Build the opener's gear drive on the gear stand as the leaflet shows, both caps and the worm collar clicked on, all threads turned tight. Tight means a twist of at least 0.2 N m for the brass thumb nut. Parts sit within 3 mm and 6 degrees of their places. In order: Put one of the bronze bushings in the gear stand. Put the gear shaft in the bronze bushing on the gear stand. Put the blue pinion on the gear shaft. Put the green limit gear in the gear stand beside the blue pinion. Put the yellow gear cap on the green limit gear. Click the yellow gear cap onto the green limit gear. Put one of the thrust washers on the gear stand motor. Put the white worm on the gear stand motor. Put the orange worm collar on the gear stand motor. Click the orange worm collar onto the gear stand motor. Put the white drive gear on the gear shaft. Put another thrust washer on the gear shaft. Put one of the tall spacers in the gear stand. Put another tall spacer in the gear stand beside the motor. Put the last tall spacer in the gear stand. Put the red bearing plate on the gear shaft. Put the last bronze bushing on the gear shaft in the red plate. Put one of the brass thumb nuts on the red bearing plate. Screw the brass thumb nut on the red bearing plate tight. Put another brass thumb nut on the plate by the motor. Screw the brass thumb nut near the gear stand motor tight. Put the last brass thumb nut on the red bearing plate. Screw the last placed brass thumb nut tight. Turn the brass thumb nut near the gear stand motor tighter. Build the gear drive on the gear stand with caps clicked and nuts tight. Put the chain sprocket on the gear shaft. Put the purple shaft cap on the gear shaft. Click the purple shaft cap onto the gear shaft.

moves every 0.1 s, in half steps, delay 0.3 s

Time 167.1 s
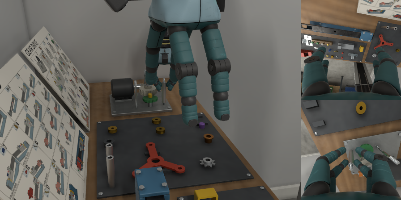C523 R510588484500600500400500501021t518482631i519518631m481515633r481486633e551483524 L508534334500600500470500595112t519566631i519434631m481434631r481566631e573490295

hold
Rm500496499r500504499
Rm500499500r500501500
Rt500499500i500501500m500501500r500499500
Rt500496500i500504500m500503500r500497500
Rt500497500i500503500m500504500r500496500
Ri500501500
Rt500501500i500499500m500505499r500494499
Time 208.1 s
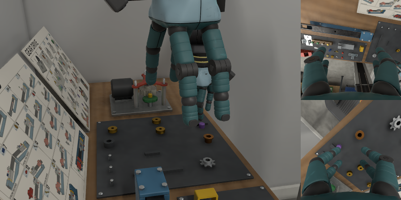C523 R534591434500600501457501410046t519469631i519531631m481531631r481469631e548518506 L508534333500600500470500595112t519566631i519434631m481434631r481566631e573490295

R512520485500494500500
hold
hold
hold
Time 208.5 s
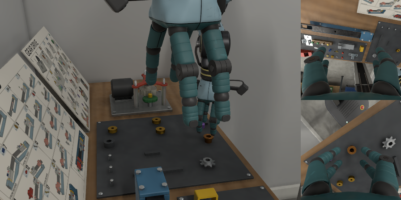C523 R538596426500600500465500406046t519469631i519531631m481531631r481469631e549524500 L508534333500600500470500595112t519566631i519434631m481434631r481566631e573490295

hold
hold
hold
R502500503
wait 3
R502516499t500506500i500494500m500494500r500506500
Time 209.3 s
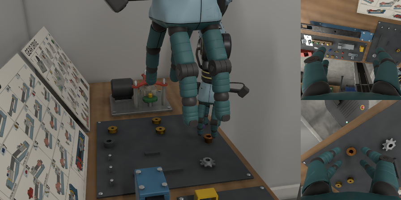C523 R538597426500600500465500406046t519469631i519531631m481531631r481469631e549524500 L508534333500600500470500595112t519566631i519434631m481434631r481566631e573490295

R502532499t500512500i500488500m500488500r500512500
R502538499t500512500i500488500m500488500r500512500
R502534499t500503499i500495499m500495499r500505499
R503522501t500513496i500480493m500480493r500520493
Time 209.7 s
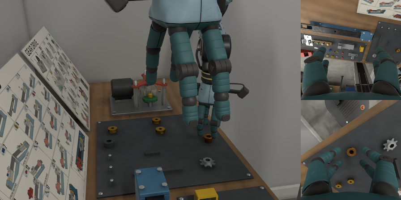C523 R538599426500600501465500406037t519474631i519527631m481527631r481473631e549525499 L508534333500600500470500595112t519566631i519434631m481434631r481566631e573490295

Rt500505499i500492498m500493498r500507498
R501504502t500516495i500478491m500478491r500522491
Rt500496502i500505503m500505503r500495503
Rt500495503i500508504m500508504r500492504
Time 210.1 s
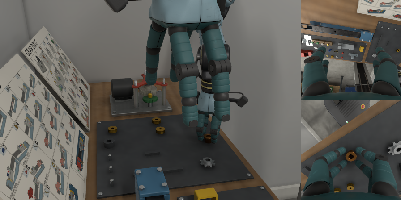C523 R538603426500600501465500406010t519486629i519512628m481511628r481489628e550526498 L508534333500600500470500595112t519566631i519434631m481434631r481566631e573490295

Rt500491504i500513506r500488506
Rt500502501i500500502m500500502r500499502
Rt500505500r500504501
Rt500506500i500494500m500495500r500506500
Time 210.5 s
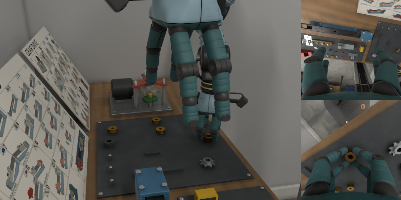C523 R538604426500600500465500406016t519483631i519515631m481515631r481485631e550526498 L508534333500600500470500595112t519566631i519434631m481434631r481566631e573490295

Rt500506500i500494500m500495500r500506500
Rt500506500i500495500m500495500r500506500
Rt500506500i500494500m500495500r500506500
Rt500505500i500494500m500494500r500506500
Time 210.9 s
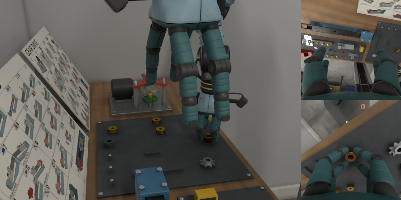C523 R538604426500600500465500406006t519489632i519511631m481511631r481489632e550526498 L508534333500600500470500595112t519566631i519434631m481434631r481566631e573490295

Rt500504498i500494498m500495498r500506497
Rt500508496i500489495m500489495r500512494
Rt500510495i500485493m500485493r500515493
Rt499510496i500484493m500485493r500516493
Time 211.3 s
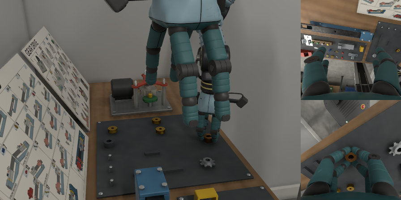C523 R538604426500600500465500406000t519493632i519508632m481508632r481492632e550526498 L508534333500600500470500595112t519566631i519434631m481434631r481566631e573490295

Ri500485493
hold
hold
R503476501500496500500
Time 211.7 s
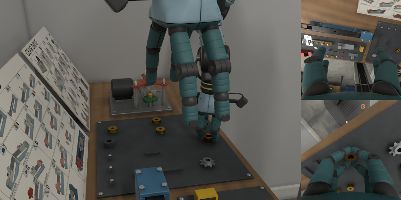C523 R538604426500600500465500406000t519495631i519507632m481506631r481494631e550526498 L508534333500600500470500595112t519566631i519434631m481434631r481566631e573490295

R499454506500492500500
R486434526500484500500
R470426552500474500500
R455426576500466500500
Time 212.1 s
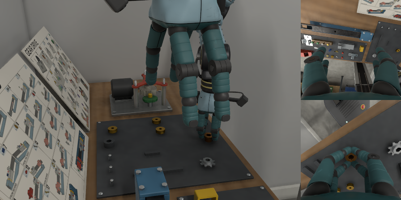C523 R538601427500600500467500406000t519495631i519507632m481506631r481495632e549525499 L508534333500600500470500595112t519566631i519434631m481434631r481566631e573490295

R445430593500460500500
R440434604500454500500
R436438609502452499500
R436444609502452499500
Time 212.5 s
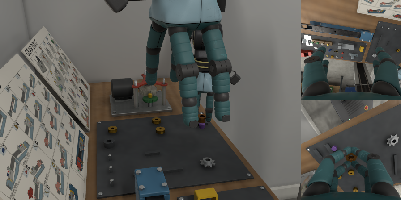C523 R530587439499600500487500401000t519495631i519507632m481506631r481495632e546513510 L508534333500600500470500595112t519566631i519434631m481434631r481566631e573490295

R435450607502452499500
R435456607500452500500
R433460608500450500500
R433466611501450502500
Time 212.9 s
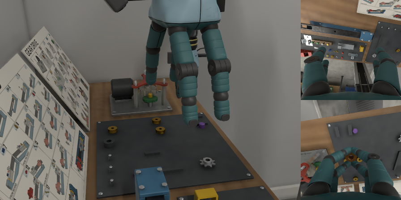C523 R521579455500600500512500401000t519495631i519507632m481506631r481495632e547493520 L508534334500600500470500595112t519566631i519434631m481434631r481566631e573490295

R430470615501452502500
R431476616501454502500
R432480614501456502500
R438486605501462502500
